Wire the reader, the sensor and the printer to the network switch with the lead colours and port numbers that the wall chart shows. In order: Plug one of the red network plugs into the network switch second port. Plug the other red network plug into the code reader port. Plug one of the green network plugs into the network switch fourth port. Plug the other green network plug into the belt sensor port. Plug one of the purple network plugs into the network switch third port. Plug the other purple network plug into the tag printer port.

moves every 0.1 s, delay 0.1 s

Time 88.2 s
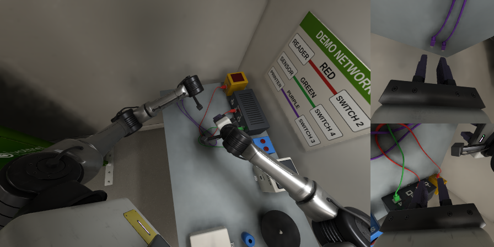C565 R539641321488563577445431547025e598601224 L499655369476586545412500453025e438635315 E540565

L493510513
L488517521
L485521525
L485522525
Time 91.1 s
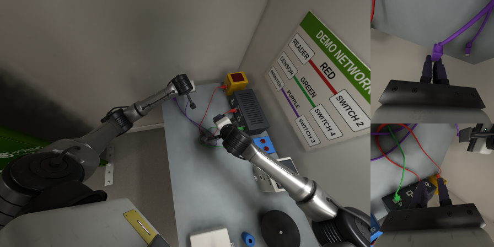C565 R539641321488563577445431547025e598601224 L507654374521583552404528495007e426634314 E540565

R498501500 L533485477499524484500
R496501500 L533486476498524484500
R493502501501500501500 L533487474496523485500
R491504503 L534488472495523485500e501499502
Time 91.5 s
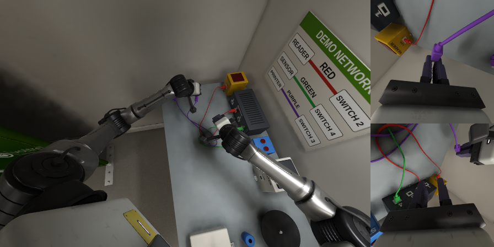C565 R538641322488562577445431547025e597602225 L521648364554575537416548524007e425635313 E540565

R490507506501500501500 L535490470494524485500
R490508508501500501500 L534494468493523486500
R493508508501500501500 L533500466493520488500
R496506507 L530506465494517491500
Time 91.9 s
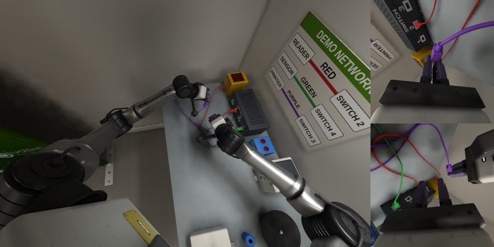C565 R534644324487561578446429546025e594605227 L535645351576565510438566542007e428636313 E540565

R499504506 L521509473496511494500
R499503504 L512509483498505497500
L505507492
hold
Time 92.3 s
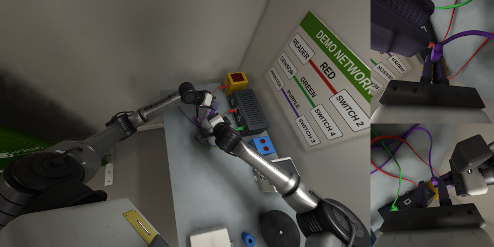C565 R534645326487561578446429546025e592606228 L541648342580561500446571546007e431638311 E540565

L500500500
hold
R500501501
R499504504
R498507508
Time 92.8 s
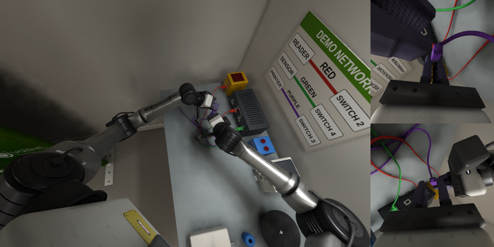C565 R534646327487561578446429546025e592606229 L541648342579561500446571546007e431638311 E540565

R497509512
R498510513
R498509511
R499507508501500500500
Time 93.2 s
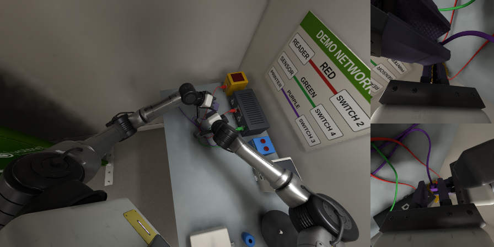C565 R533650332487561578446429546025e588608232 L541648342579561500446571546007e431638310 E540565

R500505506
R500503504
R499501502
hold
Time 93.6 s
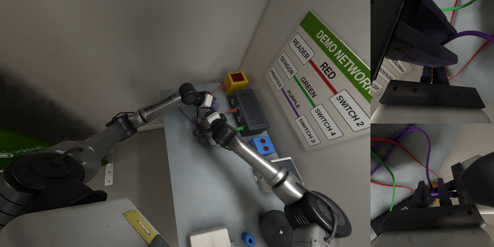C565 R532651333487560579446429545025e587609233 L541648342579561500446571546007e431638310 E540565

hold
R501501500500500500475
hold
R500500500
hold
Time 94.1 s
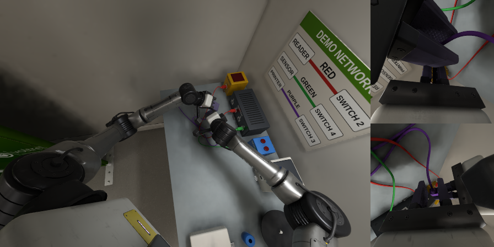C565 R532651334487560579446429545023e587609233 L541648342579561500446571546007e431638310 E540565

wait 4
L500500500500500500518
hold
hold
hold
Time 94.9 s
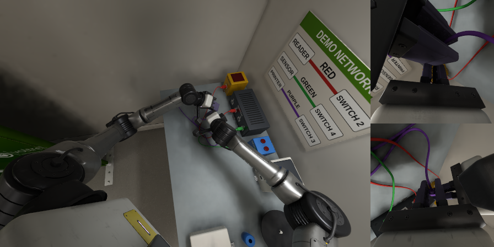C565 R532651334487560579446429545015e587609233 L541649342579561500446571546007e431638310 E540565

hold
hold
hold
hold
R500500500 L498497503
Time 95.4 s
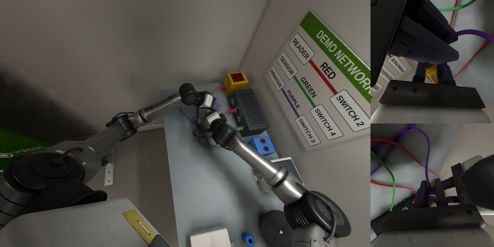C565 R532651333487560579446429545015e587609233 L541648342579561500446571546025e431638310 E540565

L496492508
R502500500499501499500 L489486516500498501500
R504500500497503497500 L481483524502495503500
R509500501494507493500 L471487526504489506500
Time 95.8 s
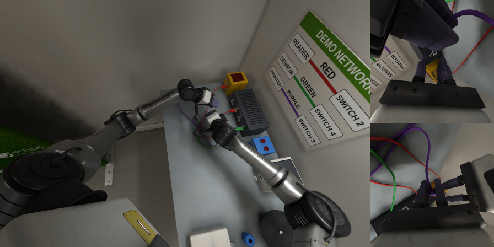C565 R533651333489562578446431547015e587608233 L537644348578562503443569545025e429635313 E540565

R514500501490512490500 L462496524505483508500
R519499500487516488500 L457506519505478510500
R520500499485518487500 L457509517505477512500
R522499499483518487500 L458509516505477513500
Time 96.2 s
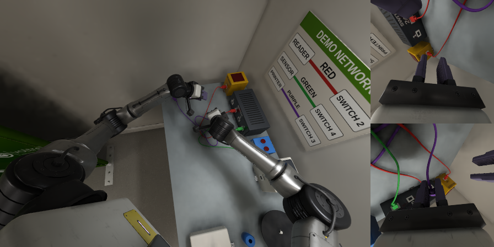C565 R540651333515574566448449568015e583603240 L520644357565571528424557530025e419634313 E540565

R522499499482519489500 L457509516504477513500
R522498499481519490500 L456510516503476513500
R520499498481519491500 L456510515501476513500
R519498497481518492500 L458509513500478513500
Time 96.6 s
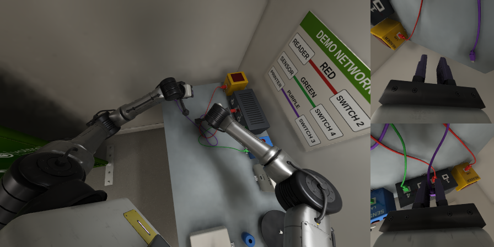C565 R549651333540583538464477590015e575597248 L503648363538579548409541504025e413634311 E540565

R517498497482516494500 L461509512499480512500
R514498498486513496500 L468508509499483510500
R509499498490509498500 L478506506499488507500
R505499498494505499500 L488503503499493504500
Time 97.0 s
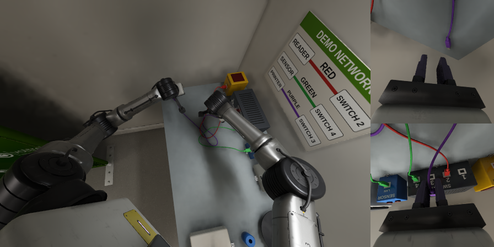C565 R555650332550586512481498598015e567595254 L489651367515583554406528482025e411634310 E540565

L495501501
hold
hold
R501507501
R503516501
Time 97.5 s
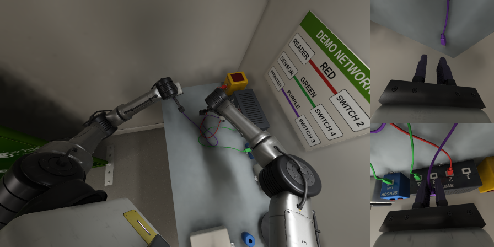C565 R555650332551586509482500598015e566595255 L488651368512583554406527479025e411634310 E540565

R505530501
R508539501501500500500
R512537501
R516528502
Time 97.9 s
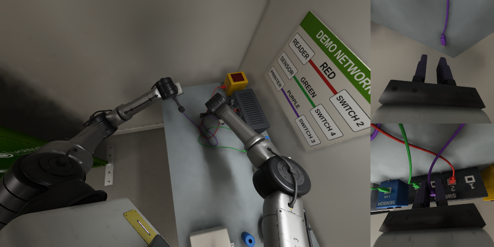C565 R558663332551586509483500599015e562601254 L488651368512583554406527479025e411634310 E540565

R516515503
R514505503
R510500502
R508500501
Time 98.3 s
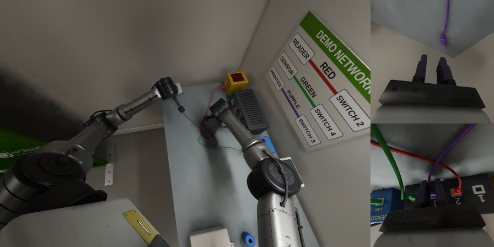C565 R564669333551586509483500598015e561602254 L488651368512583554406527479025e411634310 E540565

R507500501
R507499501
R506500501
hold
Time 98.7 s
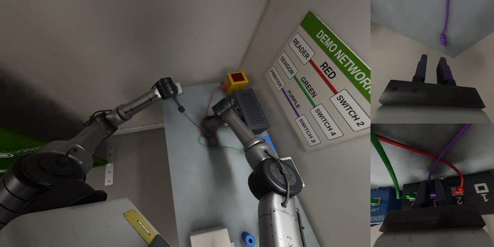C565 R566669333551586509483500598015e562602254 L488651368512583554406527479025e411634310 E540565

R504500501500500499500
hold
hold
R507500502
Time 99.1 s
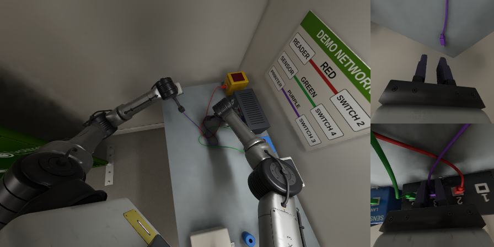C565 R567669333551586509483500599015e561602254 L488651368512583554406527479025e411634310 E540565

R511500502
R514500503
R516500503
R516500503
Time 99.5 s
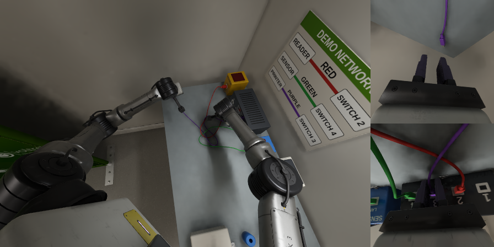C565 R568669334551586509483500599015e562602254 L488651367512583554406527479025e411634310 E540565

R513500502
R507500501
R503500501
R502500500
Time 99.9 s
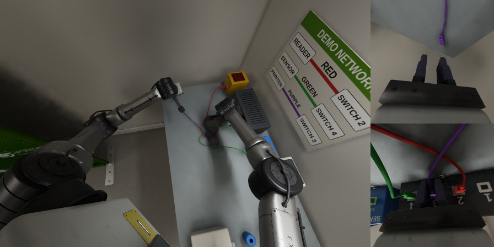C565 R569669334551586509483500598015e562602254 L488651368512583554406527479025e411634310 E540565

hold
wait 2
R501500500
R500500500500501500510
R499500500
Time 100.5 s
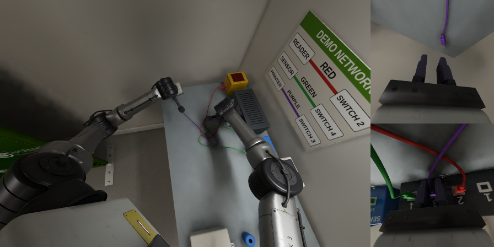C565 R569669334551585509483500598015e561602254 L488651368512583554406527479025e411634310 E540565

R499500500500500500500
hold
hold
hold
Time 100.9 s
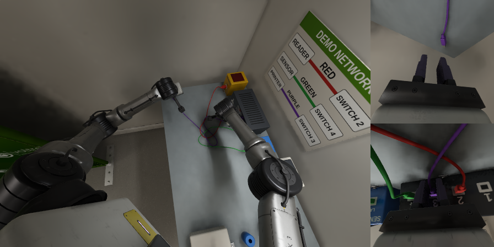C565 R568669334551585509483500599025e561602254 L488651368512583554406527479025e411634310 E540565

R500499500 L500501501
R500496500 L499503502500497502500
R499493500 L498505504499493504500
R496487499 L498508507498487507500
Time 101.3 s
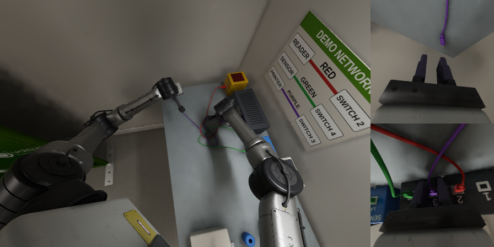C565 R568667334551585509483500599025e562601254 L487652368507584554406524475025e412634310 E540565

R493481498 L496512510497482510500
R490473498 L495514511496480511500
R489467498 L494515511495480510500
R488465498e510486500 L493515513495481509500
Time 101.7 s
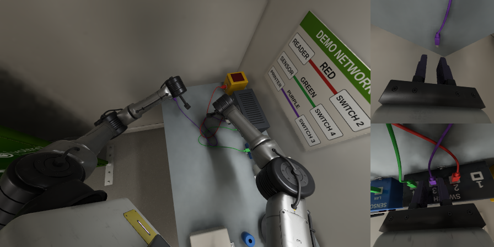C565 R564657333551585509483499599025e566596254 L485658373482586548414510450025e424636312 E540565

R490467498 L491515514495484507500
R491472499 L489517515496490505500
R492478499 L487519516498495503500
R494486499 L487520514e497498502
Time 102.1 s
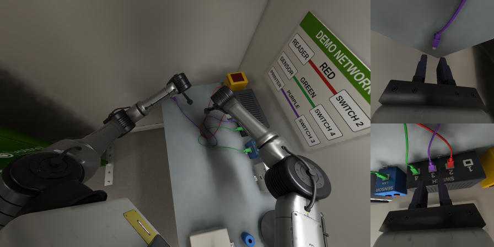C565 R560645332551585509483499599025e569591254 L481665379468586539423500436025e430635314 E540565

R497491499 L490519510e496499501
R499496500 L494517507e497500499
L497514505
L498509503
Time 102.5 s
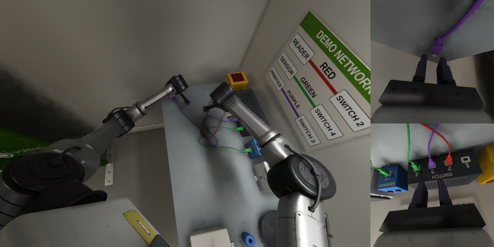C565 R560643332551585509483500599025e569590255 L478672383468586539423500436025e429635314 E540565

L498506501500500500475
hold
hold
hold
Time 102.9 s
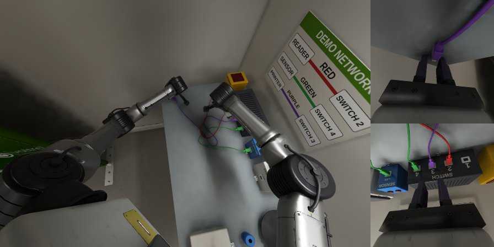C565 R560643332551585509483500599025e569590255 L478674383468586539423500436014e429635314 E540565

hold
hold
L500499500
L501495500
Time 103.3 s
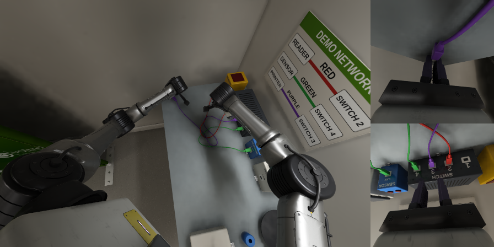C565 R560643332551585509483500599025e569590255 L478674383468586539423500436007e429635314 E540565

L503489499501501499500
L509481496502505497500
L516476492503509496500
R499500498502499501500 L525473487504515493500
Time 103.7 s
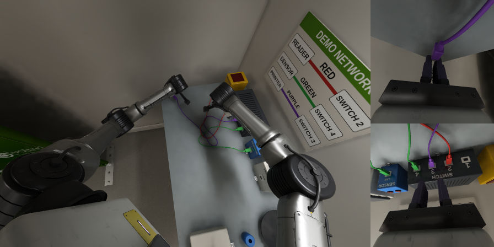C565 R559643332551585509483500599025e569590255 L481666381473586543419504441007e428635314 E540565

R498499496504497501500 L533474484505519491500
R497500494507493502500 L538477481505522489500e492501498
R494500493510490503500 L541480479505523488500e494501498
R493500490512488505500 L542483478504524487500
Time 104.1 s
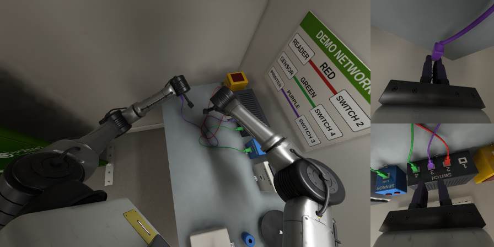C565 R558643330547585522475490596025e576591250 L496656374500585553407520468007e425635313 E540565

R491500488514486506500 L543485477503524486500
R491500488514485507500 L543486477502525486500
R490500488514485508500 L542487477501524486500
R489500489514485509500 L542487476499524486500
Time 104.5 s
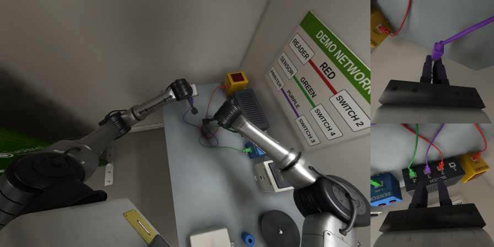C565 R554643325532582547458468585025e588594239 L514651364535580550408539502007e425637312 E540565

R489500488513485510500 L542488474498524486500e505499502
R489500489513485510500 L542489473497524487500
R489501489512485511500 L542491472496524487500
R489501490512485511500 L542493469495524487500
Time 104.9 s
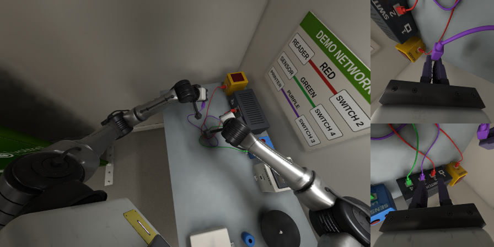C565 R549643321509575566448447567025e597598228 L531646353563572530422556529007e429637312 E540565

R489502491511486511500 L542496467494523488500
R489503493509487510500 L540501466494520490500
R491503496507489508500 L535506467495517492500
R494504500505493506500 L524508473497511495500
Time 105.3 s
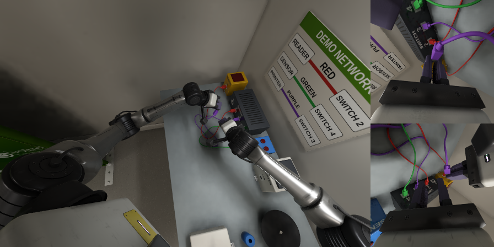C565 R545643318486565575445432549025e601603219 L547646339578563504442569544007e437638311 E540565

R496505502 L514509482498505498500
R497503502501499501500 L505507492
hold
hold
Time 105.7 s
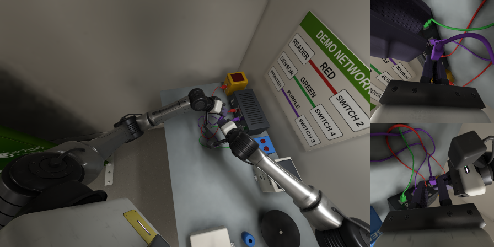C565 R544645318482563576446429546025e600604218 L551649334579561499446570546007e439639309 E540565

hold
R499505504500499501500
R498508509
R497511512
R497511513
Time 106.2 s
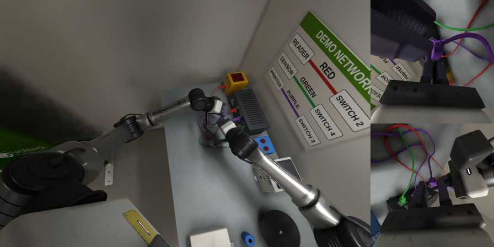C565 R543647321481562576446429545025e599605220 L551649334579562499445570546007e439639309 E540565

R497510511
R498507509
R499505506
R499503503
